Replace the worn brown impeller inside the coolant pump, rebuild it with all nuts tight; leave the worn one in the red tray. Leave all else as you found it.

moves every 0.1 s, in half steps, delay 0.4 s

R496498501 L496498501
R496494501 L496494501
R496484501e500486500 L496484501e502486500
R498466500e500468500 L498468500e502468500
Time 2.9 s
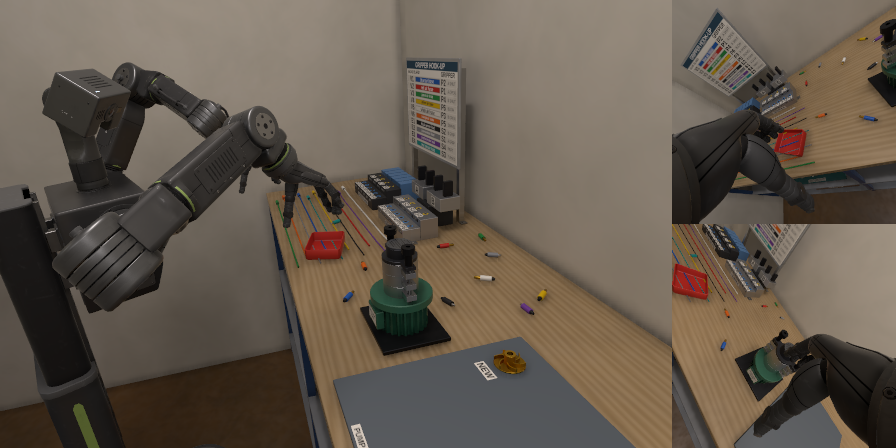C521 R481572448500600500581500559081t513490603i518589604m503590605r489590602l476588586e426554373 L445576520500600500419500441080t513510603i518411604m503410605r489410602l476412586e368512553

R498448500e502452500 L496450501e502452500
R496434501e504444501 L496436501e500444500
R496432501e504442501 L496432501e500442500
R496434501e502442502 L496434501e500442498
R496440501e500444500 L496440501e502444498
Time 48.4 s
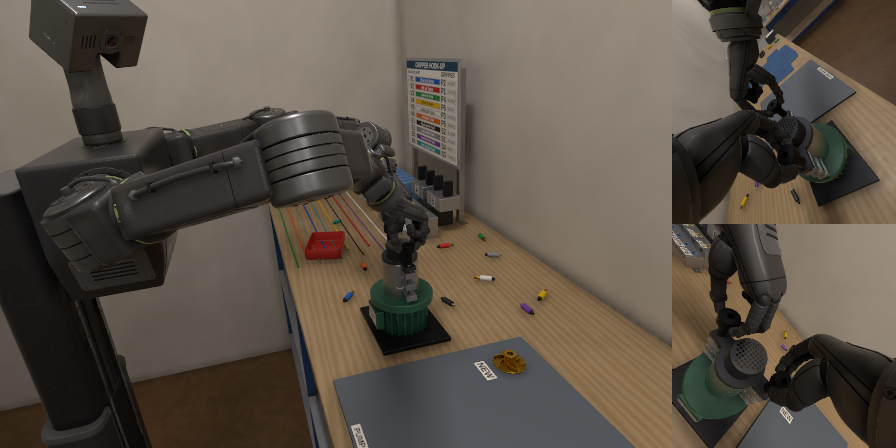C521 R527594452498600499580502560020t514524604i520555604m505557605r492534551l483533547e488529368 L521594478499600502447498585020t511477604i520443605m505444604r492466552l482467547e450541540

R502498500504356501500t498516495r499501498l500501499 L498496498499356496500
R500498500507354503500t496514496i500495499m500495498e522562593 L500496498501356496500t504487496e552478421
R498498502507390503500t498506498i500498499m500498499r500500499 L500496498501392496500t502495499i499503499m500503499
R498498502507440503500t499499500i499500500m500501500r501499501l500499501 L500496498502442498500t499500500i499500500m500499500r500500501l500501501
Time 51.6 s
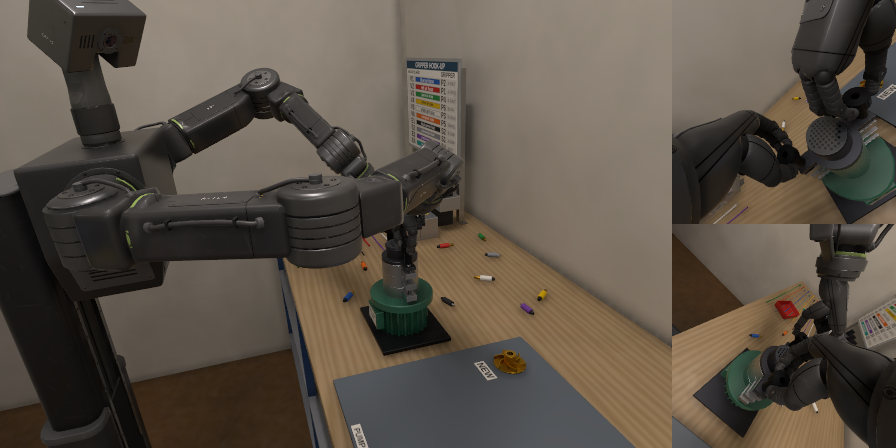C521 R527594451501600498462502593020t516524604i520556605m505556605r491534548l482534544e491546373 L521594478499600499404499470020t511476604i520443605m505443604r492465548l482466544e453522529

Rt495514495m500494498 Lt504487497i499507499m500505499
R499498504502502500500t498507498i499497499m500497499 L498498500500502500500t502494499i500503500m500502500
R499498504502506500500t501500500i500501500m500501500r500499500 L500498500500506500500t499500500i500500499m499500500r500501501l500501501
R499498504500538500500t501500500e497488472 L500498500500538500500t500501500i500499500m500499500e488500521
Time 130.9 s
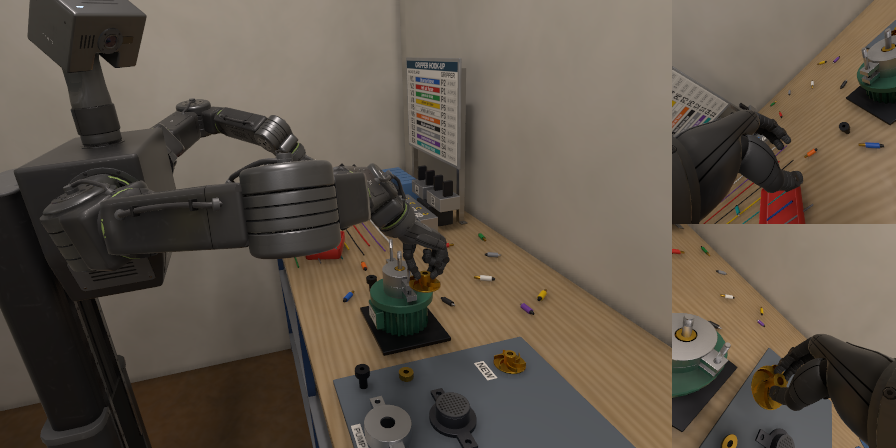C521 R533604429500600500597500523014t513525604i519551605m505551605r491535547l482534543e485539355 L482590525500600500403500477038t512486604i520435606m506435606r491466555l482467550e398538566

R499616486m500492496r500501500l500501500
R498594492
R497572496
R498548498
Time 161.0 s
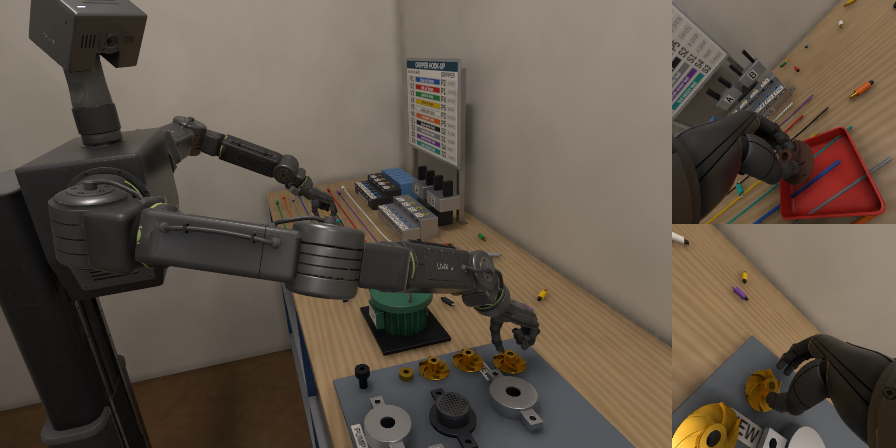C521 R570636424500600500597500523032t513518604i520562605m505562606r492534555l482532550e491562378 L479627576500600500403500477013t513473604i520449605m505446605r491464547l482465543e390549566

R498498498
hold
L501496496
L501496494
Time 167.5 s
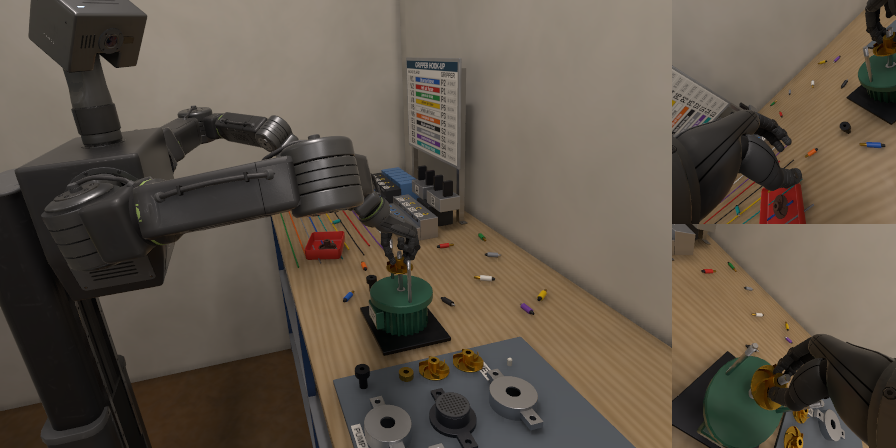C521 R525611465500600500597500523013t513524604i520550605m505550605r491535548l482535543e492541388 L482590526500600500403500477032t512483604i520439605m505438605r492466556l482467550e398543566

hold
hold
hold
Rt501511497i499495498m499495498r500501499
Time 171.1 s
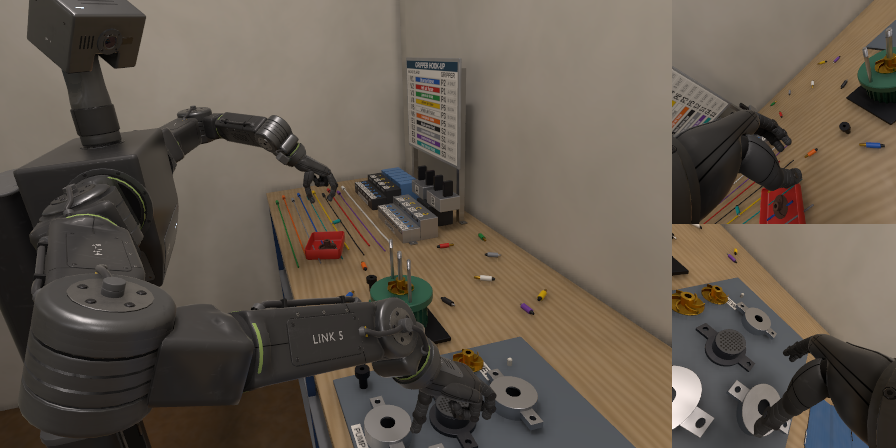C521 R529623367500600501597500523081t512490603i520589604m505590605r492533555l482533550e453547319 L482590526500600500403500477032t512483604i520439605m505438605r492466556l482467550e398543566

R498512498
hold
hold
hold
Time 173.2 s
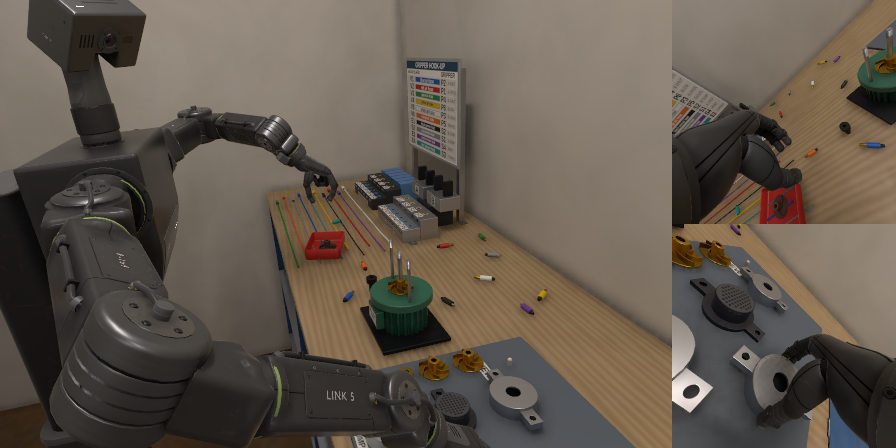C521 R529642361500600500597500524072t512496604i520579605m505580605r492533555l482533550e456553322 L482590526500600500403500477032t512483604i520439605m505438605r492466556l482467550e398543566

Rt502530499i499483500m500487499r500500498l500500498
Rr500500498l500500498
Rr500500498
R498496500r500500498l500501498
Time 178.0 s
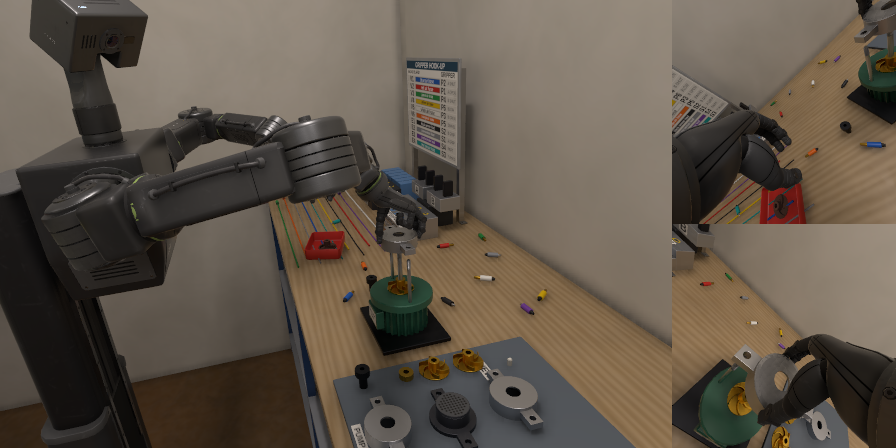C521 R524594465500600500597500523069t512498605i520579605m505580605r492535547l482536543e491532386 L482590526500600500403500477032t512483604i520439605m505438605r492466556l482467550e398543566

hold
R497496494500502500500
R498496492
hold
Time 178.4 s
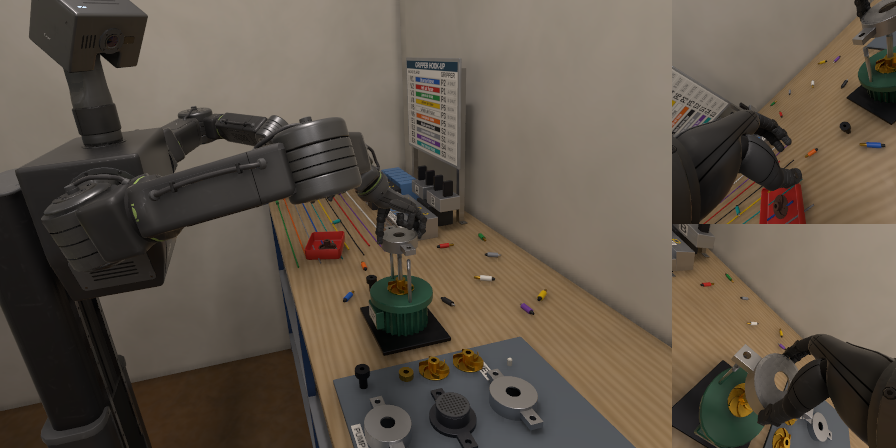C521 R525594465500600500597500523069t512498605i520579605m505580605r492535547l482536543e491532386 L482590526500600500403500477032t512483604i520439605m505438605r492466556l482467550e397543566

hold
R497496496
hold
hold
R497500496
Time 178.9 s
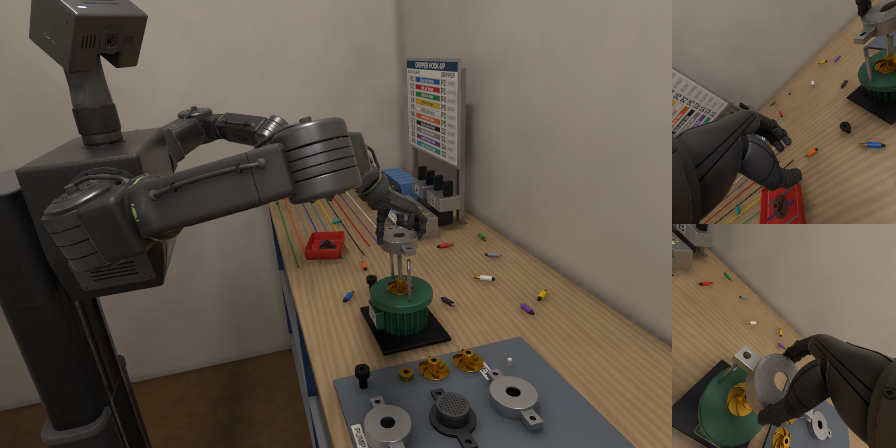C521 R525594465500600500597500522069t512498605i520579605m505580605r492535547l482536543e491532385 L482590526500600500403500477032t512483604i520439605m505438605r492466556l482467550e397543566

R496502499500498500500
R496506499
R496508499
R497514496
R497516496
R497516496
R497514496
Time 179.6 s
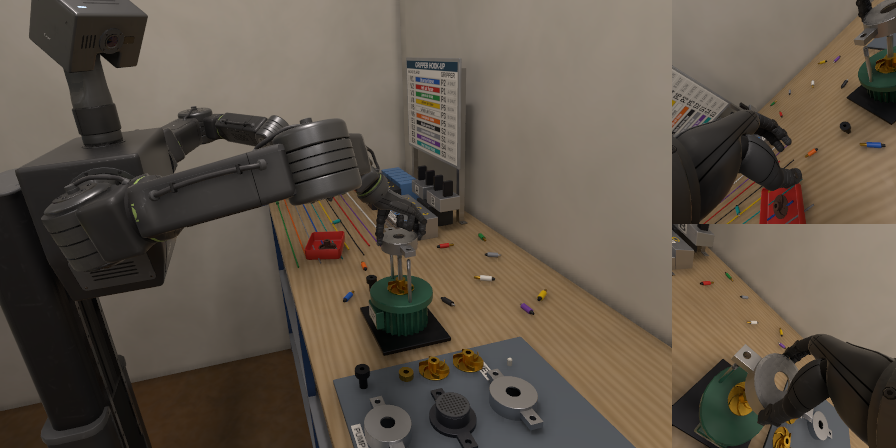C521 R524595465500600500597500523069t512498605i520579605m505580605r492535547l482536543e491532385 L482590526500600500403500477032t512483604i520439605m505438605r492466556l482467550e397543566

hold
hold
hold
R498496498
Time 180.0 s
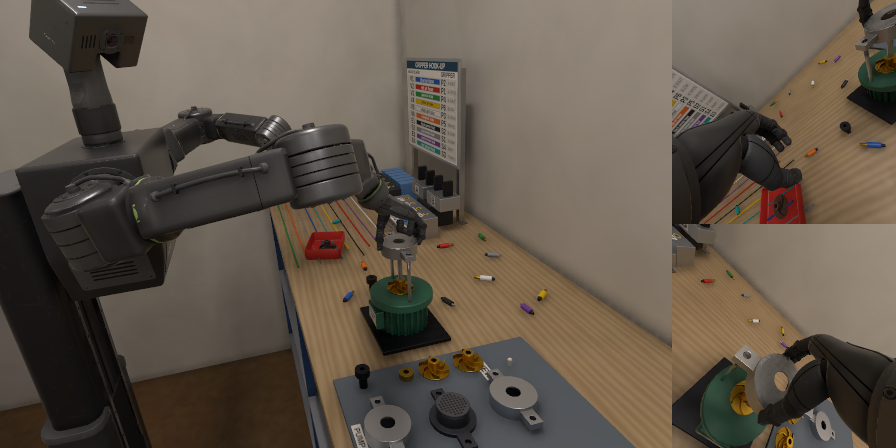C521 R524598465500600500597500523069t512498605i520579605m505580605r492535547l482536543e492534386 L482590526500600500403500477032t512483604i520439605m505438605r492466556l482467550e397543566

hold
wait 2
R497504496
R497514496
R497534496
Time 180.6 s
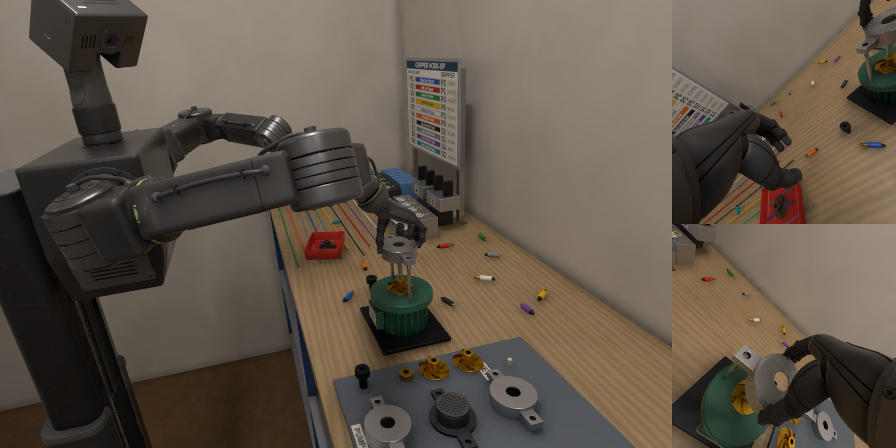C521 R524600465500600500597500523069t512498605i520579605m505580605r492535547l482536543e492535386 L482590526500600500403500477032t512483604i520439605m505438605r492466556l482467550e397543566

R497552496e504528509
R498568498e504540511
R498576498e503542518
R498572498e502542512
R497560496t502528499i500483500m499487499r499501500e502538510
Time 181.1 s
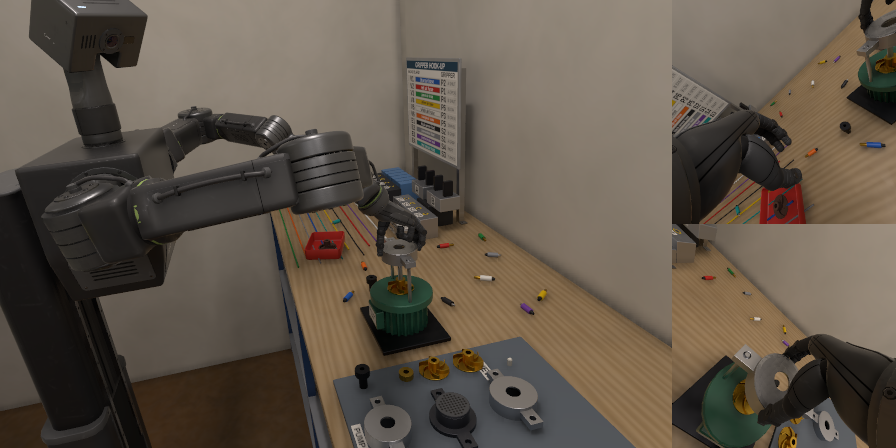C521 R524602465500600500597500523069t512498605i520579605m505580605r492535547l482536543e492536386 L482590526500600500403500477032t512483604i520439605m505438605r492466556l482467550e397543566

R497540496e501528506
R497524496e499516504
R497512496e501510504 L497498496
Re499506504
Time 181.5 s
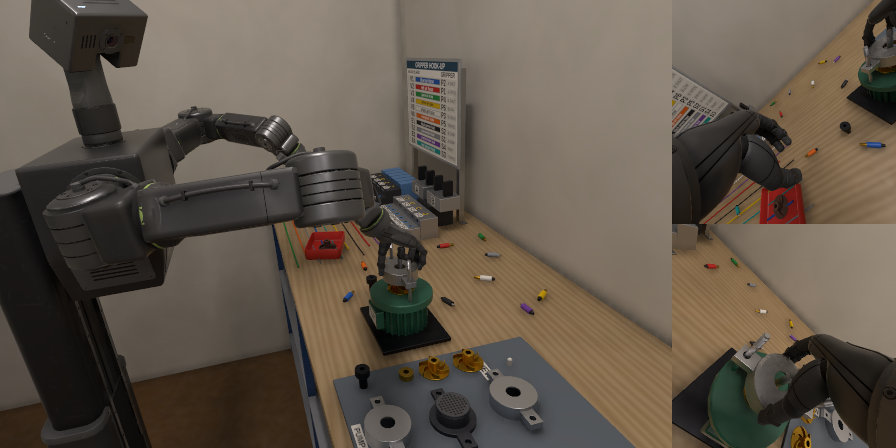C521 R524616465499600500597501523069t512498605i520579605m505580605r492535547l482536543e493544389 L482590526500600500403500477032t512483604i520439605m505438605r492466556l482467550e397543566

hold
hold
hold
hold
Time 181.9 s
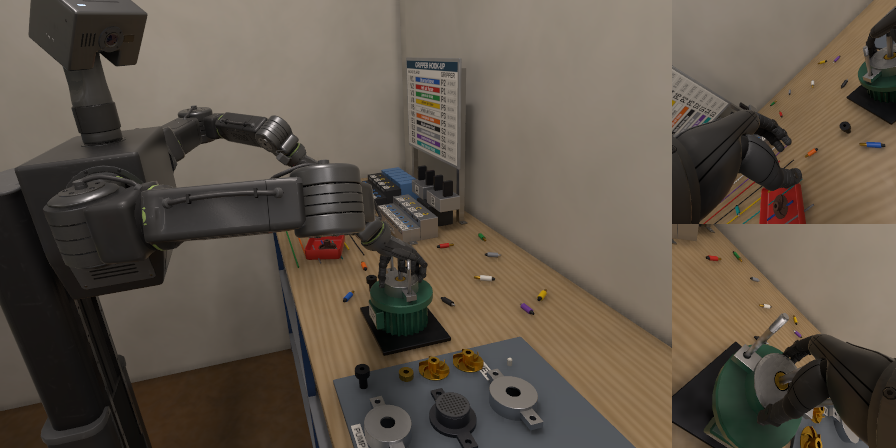C521 R524620465500600500597500523069t513498605i521579605m505579605r491536547l481536543e493547389 L482590526500600500403500477032t512483604i520439605m505438605r492466556l482467550e397543566

Rt501514501i499492501m499494500
R497492496t500501500i500500501m500499500
R497484496t500499500i500501500m500501500
R497470496t500499500i500501500m500501500
R498446498t500499501i500502500m500502500
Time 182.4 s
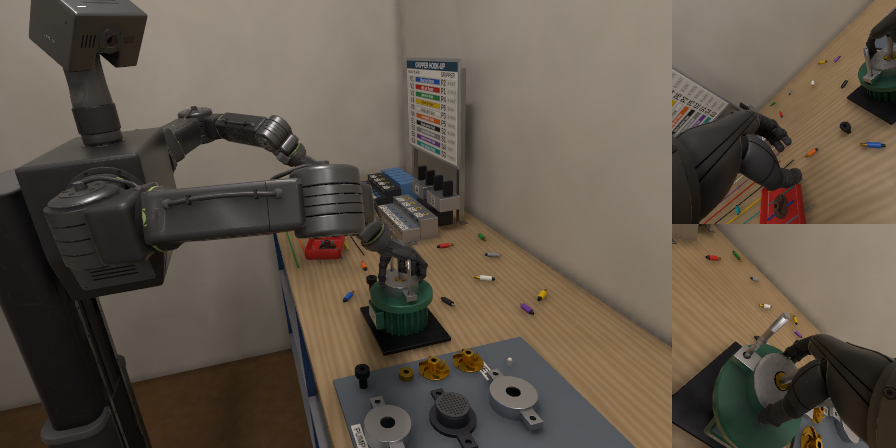C521 R524620465500600500597500523069t513498605i521579605m505580605r491536547l481536543e493547389 L482590526500600500403500477032t512483604i520439605m505438605r492466556l482467550e398543566

R498422498t500498500i500502500m500503500e498454488
R499400496t500494499i500508499m500508500r500500501l500498502e495442487
R501390494t500502500i499499500m500497500r501498508l501497507e493436485
R507402484t500509500i499490500m500489500e492444479
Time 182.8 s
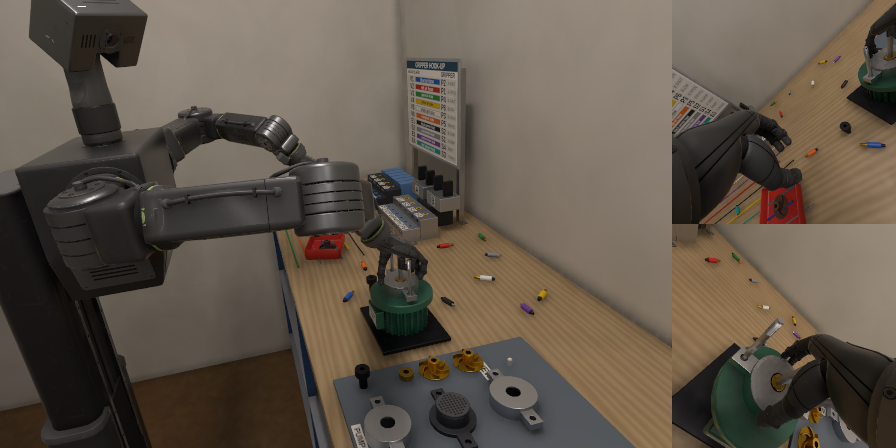C521 R524616465500600500597500523074t513496605i520582605m505582605r491536547l481536543e493545388 L482590526500600500403500477032t512483604i520439605m505438605r492466556l482467550e398543566

R520422468t500513500i500486500r500499506
R541450439t500511500i500489500m500489500
R560474413t500511500i500489500m500488500
R574494392t500512500i500489500m500488500
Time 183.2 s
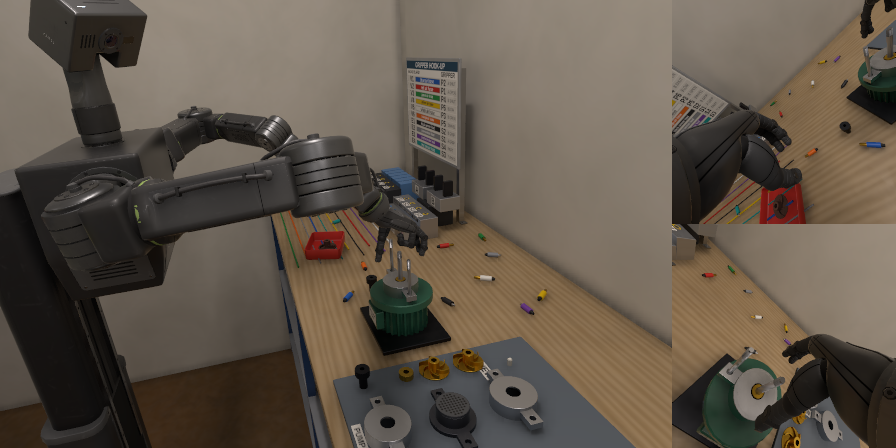C521 R525600464500600500597500523071t513497605i520581606m505580606r492534553l482533549e492535386 L482590526500600500403500477032t512483604i520439605m505438605r492466556l482467550e398543566

R579510385t500508500i500497500m500498499r500500499e490516420
R578536387t500499500i500499500m500498500r500499500e490526431
R573560396t500502500i500497500m500498500r500500501e491532443
R560590413t500508498i500495499m500495499r500500499l500500499e497548464
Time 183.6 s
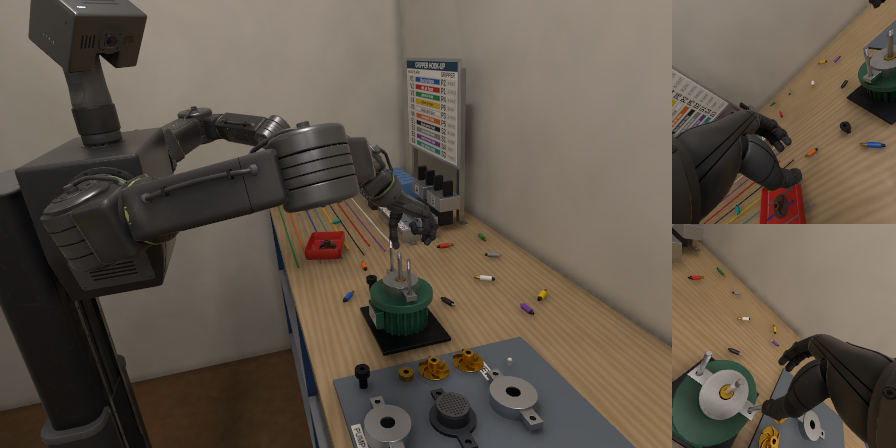C521 R533594453500600500597500523041t513512605i520566605m505565606r492534555l482533550e490533375 L482590526500600500403500477032t512483604i520439605m505438605r492466556l482467550e398543566

R549610427t500502500i500498500m500498500r500501500l500501500e500558478
R536626446t500504500i500498500m500498500l501500500e503568493
R526634458t500498501i500500501m500501501r500500501l500500501e505574505 Le504494499
R517626472e505574515
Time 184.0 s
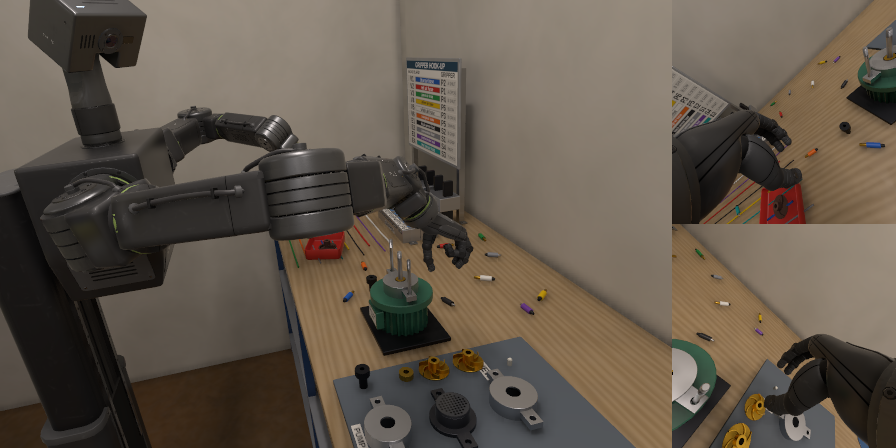C521 R544600437499600500597501523036t513514605i520563605m505563605r492534556l482533550e489536366 L482590526500600500403500477032t512483604i520439605m505438605r492466556l482467550e398543566

R509612482i500501500m500501500e504562522
R504584489
R499558496
R498532498
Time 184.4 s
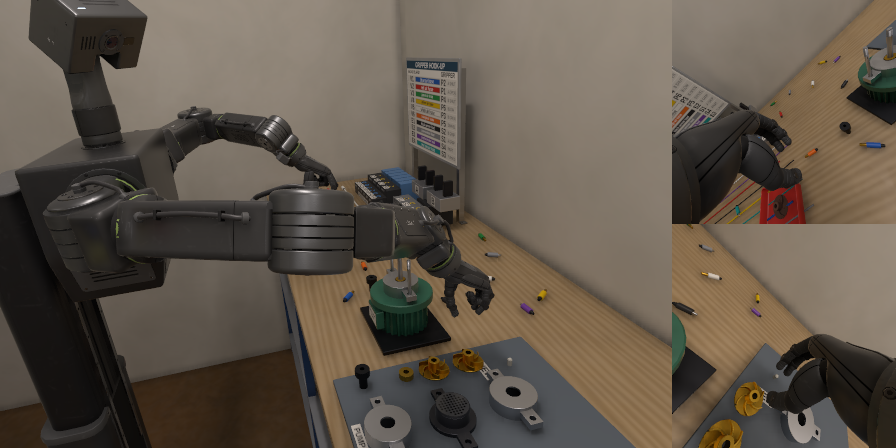C521 R550621428499600500597501523031t513518605i520561606m505561605r492534556l482533550e489546363 L482590526500600500403500477032t512483604i520439605m505438605r492466556l482467550e397543566

hold
R498504498
hold
hold
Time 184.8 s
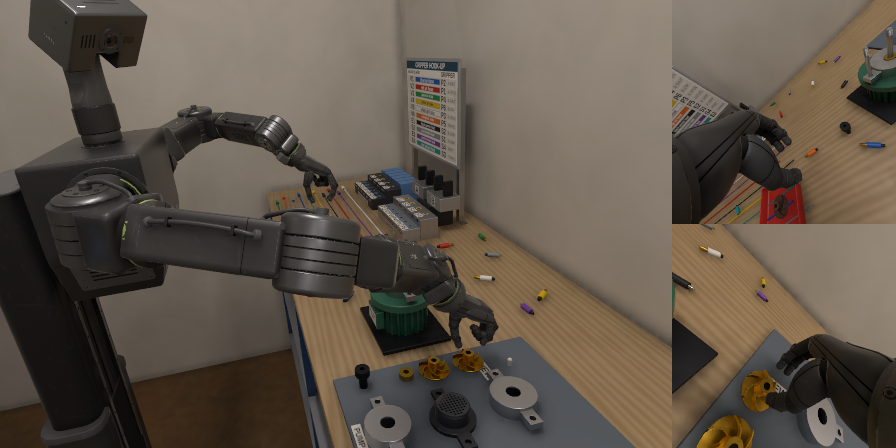C521 R552634426499600500597501523032t513517605i520562605m505562605r492534556l482533550e490554366 L482590526500600500403500477032t512483604i520439605m505438605r492466556l482467550e398542566

hold
hold
R498498500
hold
hold
R498500500
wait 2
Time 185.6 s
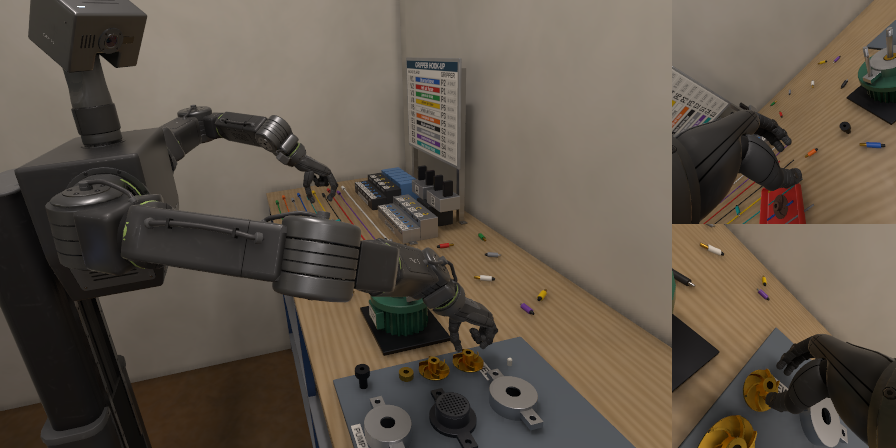C521 R551636426500600500597500523032t513517605i520562605m505562605r492534556l482533550e490556367 L482590526500600500403500477032t512483604i520439605m505438605r492466556l482467550e398542566

R498498498
R498500498
R496506499
R496514499
R496524499
R496528499t500506500i500495500m500495500
R498524498
R498516500t500506500i500495500m500495500
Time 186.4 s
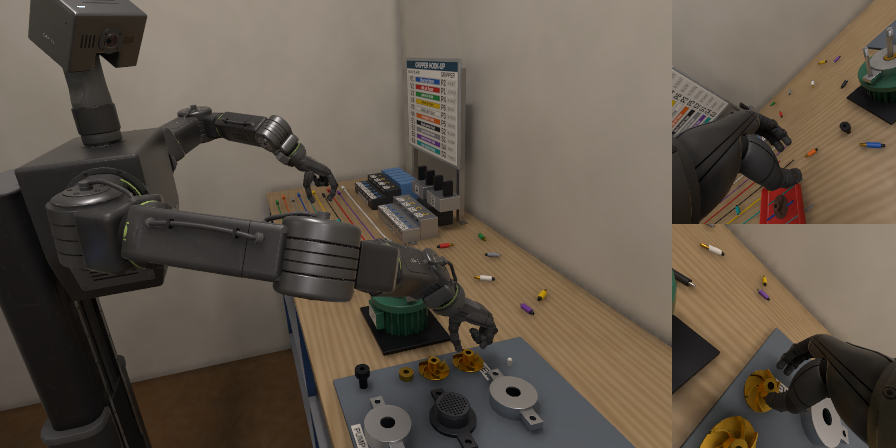C521 R551636427500600500597500523032t513517605i520562605m505562605r492534556l482533550e490556367 L482590526500600500403500477032t512483604i520439605m505438605r492466556l482467550e398542566

Rt500505500i500495500m500495500
Rt500500499i500495500m500495500
Ri500494500m500495500
Rt500499500i500494500m500495500
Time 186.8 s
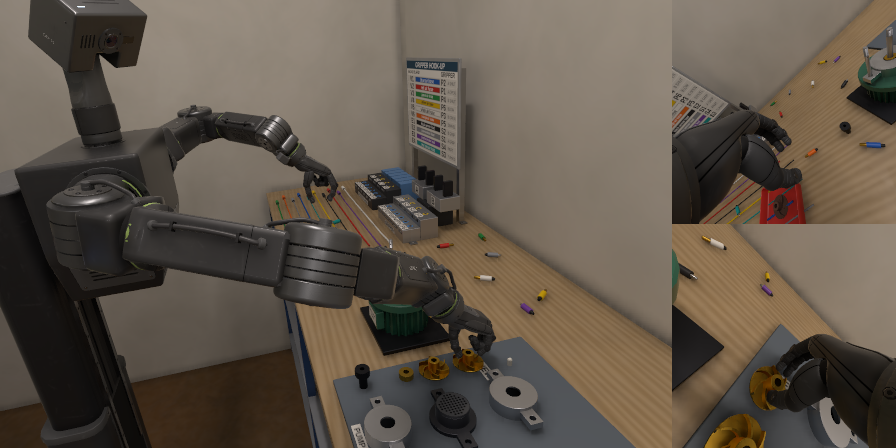C521 R551641427500600500597500523023t513522605i520557605m505558605r492534556l482533550e489559368 L482590526500600500403500477032t512483604i520439605m505438605r492466556l482467550e398542566

Rt500501500i500499500m500499500
Rt500507499i499498499m500498499r500500499l500500499
Rt501513497i499496498m500496498r500500497l501500498
R498496498t501515496i499494498m500494497
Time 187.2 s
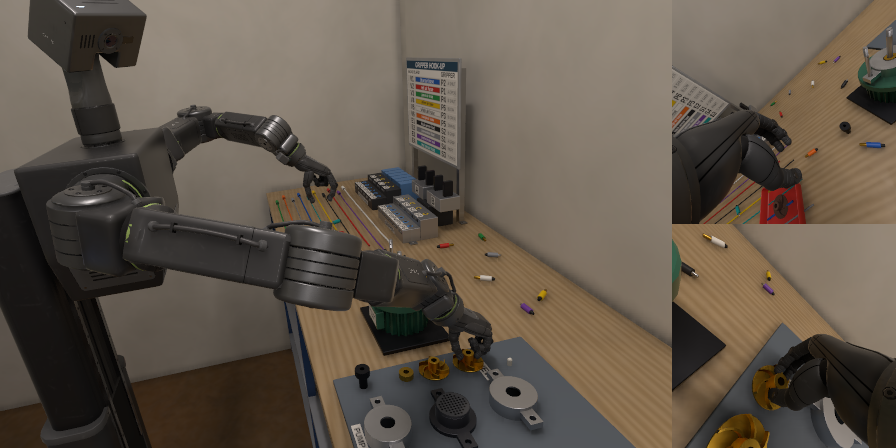C521 R551641427500600500597500523018t513522604i520552606m505553605r492534556l482533550e489559368 L482590526500600500403500477032t512483604i520439605m505438605r492466556l482467550e398542566

R498490498i499494498l501500498
R498478498t501514496i499492497m500492497r500500498l501500498
R498460498r500500498
R496434501r500500498l500500498
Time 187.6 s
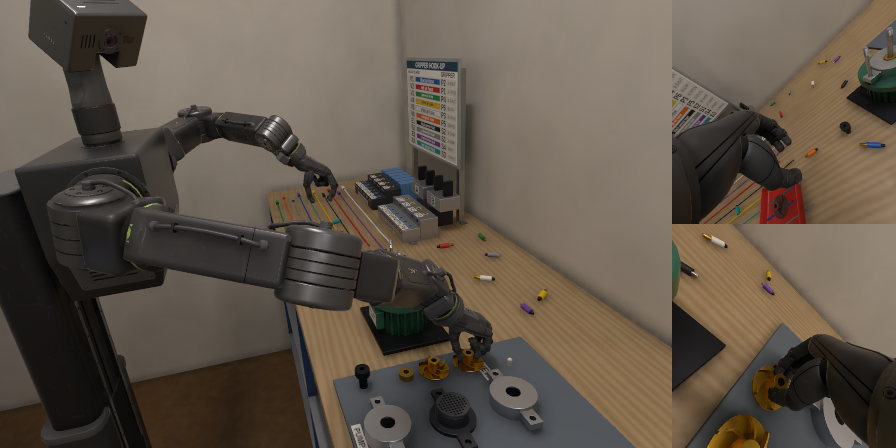C521 R551641427500600500597500523015t513524604i520550605m505551605r492534555l482533550e489559368 L482590526500600500403500477032t512483604i520439605m505438605r492466556l482467550e398542566

R494408503e501444484
R491386508i498493498r500500498l500500498e501436484
R486372513e497428482
R482366520500500500500t501515496r500500498l500501498e496426489
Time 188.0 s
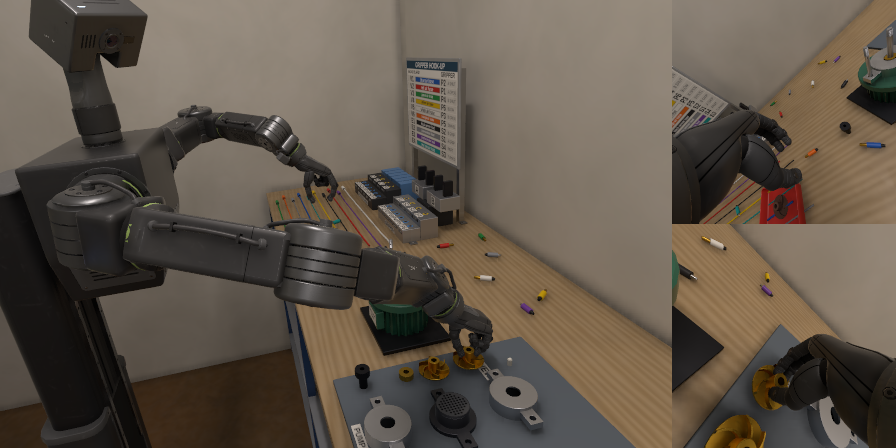C521 R551639427500600500597500523013t513524604i520550605m505551605r492534552l483533547e489558367 L482590526500600500403500477032t512483604i520439605m505438605r492466556l482467550e398542566

R475364527
R467372539
R456380556r500501499l500501499
R443400572
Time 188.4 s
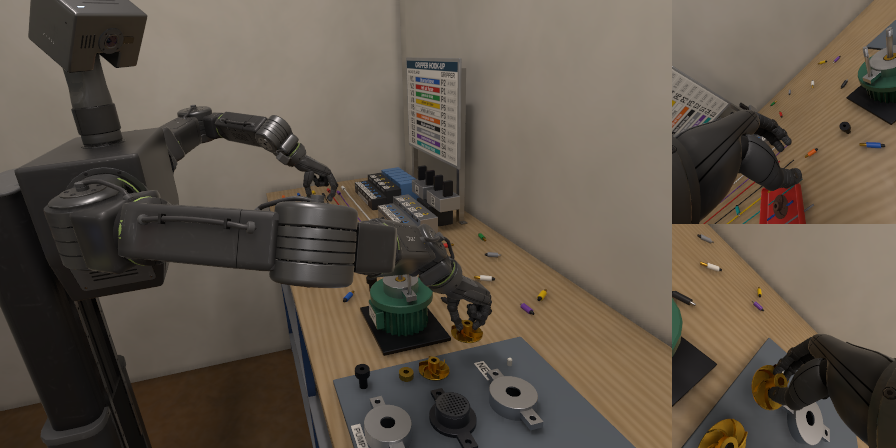C521 R550622428500600500597500523013t513524604i520550605m505551605r492534550l482533545e489548364 L482590526500600500403500477032t512483604i520439605m505438605r492466556l482467550e398542566

R432424589e507456556
R424452601e510466569
R419474608r499501499e510474582
R422490603
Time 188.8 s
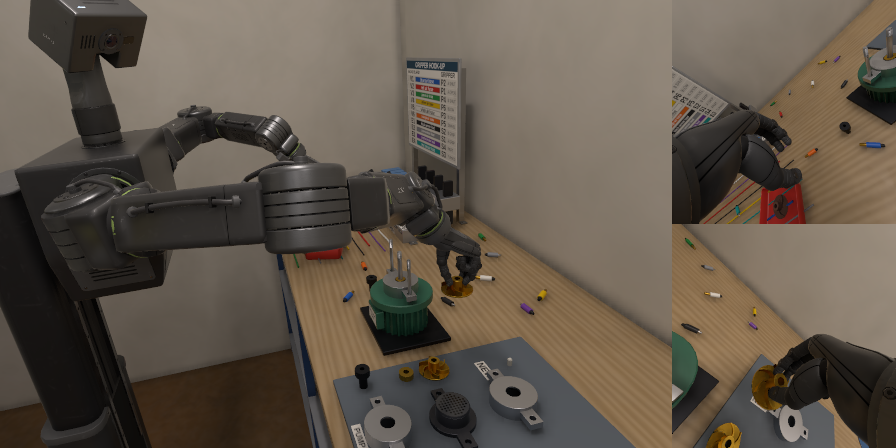C521 R546602434501600500597499523013t513524605i520550605m505551605r492534548l482534544e488538363 L482590526500600500403500477032t512483604i520439605m505438605r492466556l482467550e398542566

R430500591
R444506570
R462510546
R476510525
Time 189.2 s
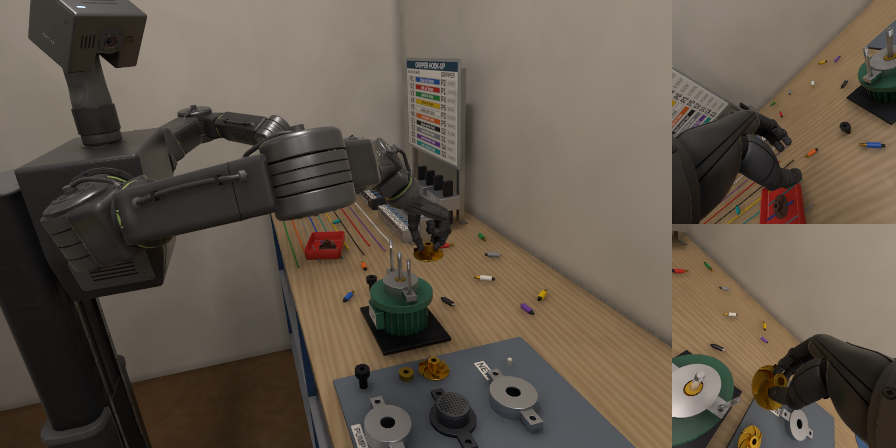C521 R535592450500600500597500523013t513524605i520550605m505551605r492535548l482535543e490531373 L482590526500600500403500477032t512483604i520439605m505438605r492466556l482467550e398542566

hold
hold
hold
hold
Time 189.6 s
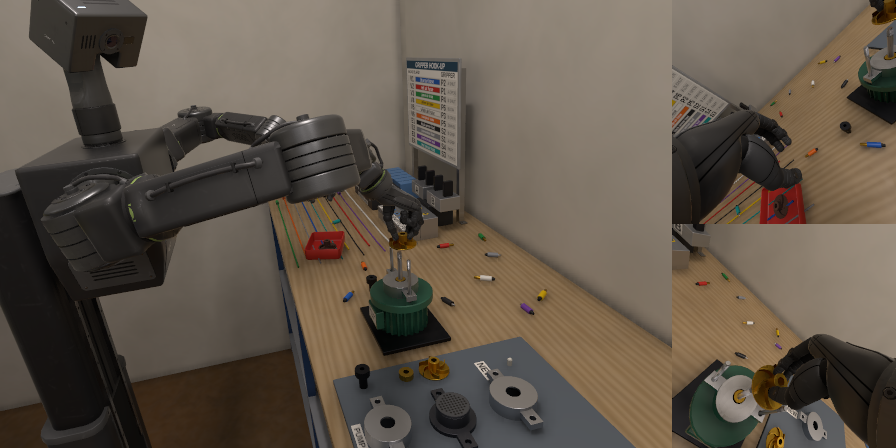C521 R526593463500600500597500523013t513524605i520550605m505551605r491535547l482535543e491531384 L482590526500600500403500477032t512483604i520439605m505438605r492466556l482467550e398542566

R497504496
R497508496
R497514496
R498518498
R498522498
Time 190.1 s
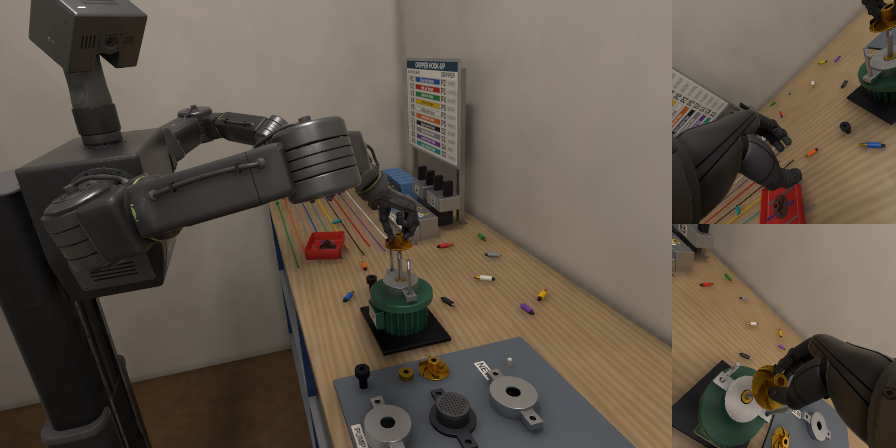C521 R524594465500600500597500523013t513524605i520550605m505551605r491535547l482535543e491532385 L482590526500600500403500477032t512483604i520439605m505438605r492466556l482467550e398542566

R498530498e502510510
R497546496
R497562496
R497568496
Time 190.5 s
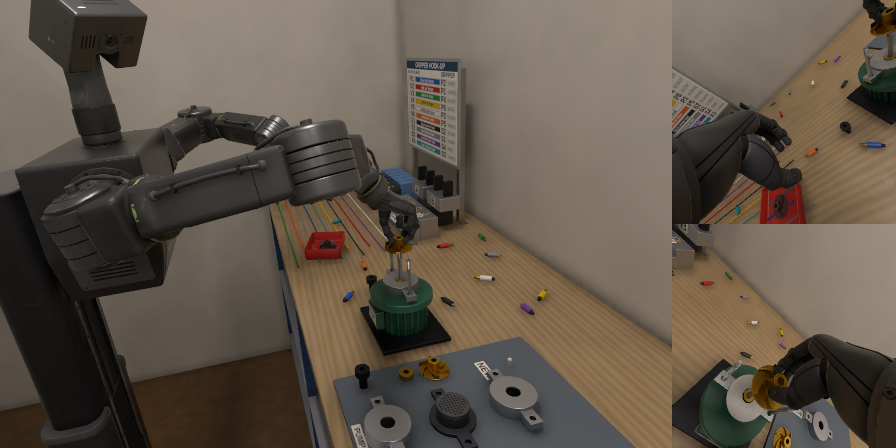C521 R524596465500600500597500523013t513524605i520550605m505551605r491535547l482535543e491533386 L482590526500600500403500477032t512483604i520439605m505438605r492466556l482467550e398542566

R497566496
R498552498
R498534498
hold
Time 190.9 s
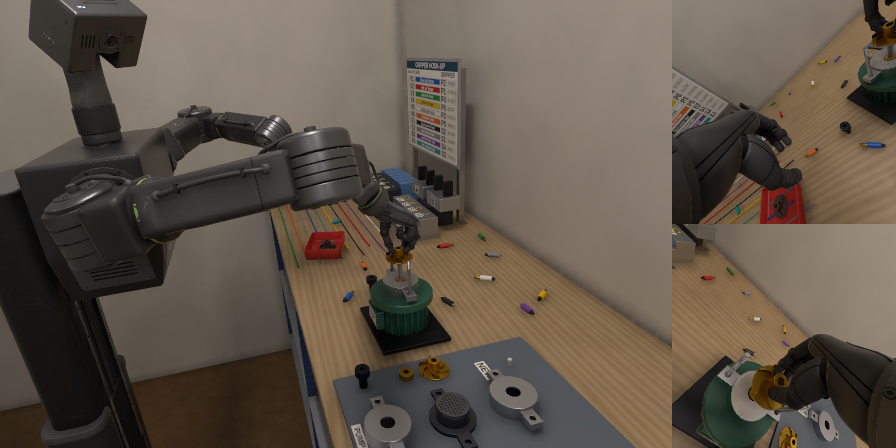C521 R524603465500600500597500523013t513524605i520550605m505551605r491535547l482535543e492536387 L482590526500600500403500477032t512483604i520439605m505438605r492466556l482467550e398542566

R497506496
hold
hold
hold
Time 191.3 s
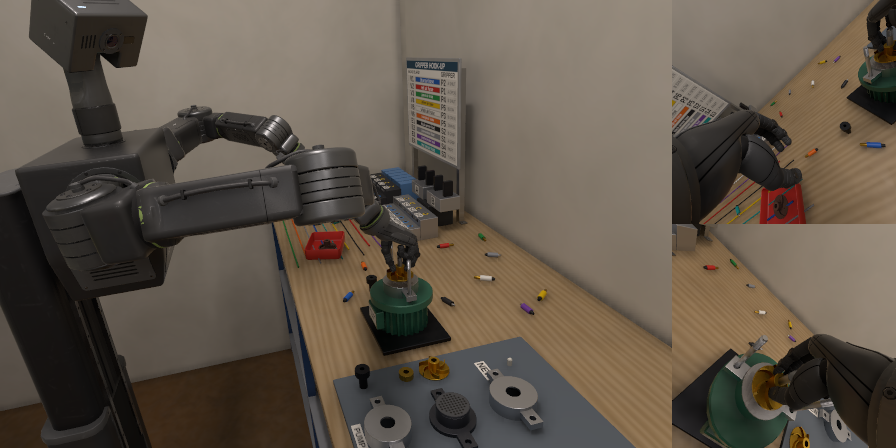C521 R524612465500600500597500523013t512525605i520550605m505551605r491535547l482535543e493542388 L482590526500600500403500477032t512483604i520439605m505438605r492466556l482467550e398542566

R498496498t501508498i500497499m500496498
R498494498t500499500i500499500m500499500
R498486498i500501500m500501500
R498474498t500499500i499502500m500501500
R497450496t500498500i500502500m500502500e497470496
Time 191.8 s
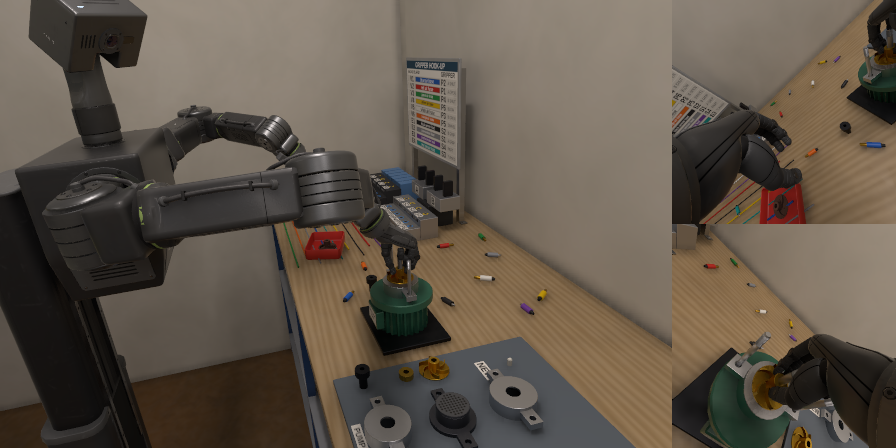C521 R524613465500600500597500523013t512525605i520550605m505551605r491535547l482535543e493542388 L482590526500600500403500477032t512483604i520439605m505438605r492466556l482467550e398542566

R499430496t500497500i500503500m500502500e496460491
R501420494t500492500i500509500m500509500r500500502l500500501e494452489
R504420487t500488500i500514500m500514500r500499503l500498505
R516434466t500485500i500517500m500517500r500499506l500499503
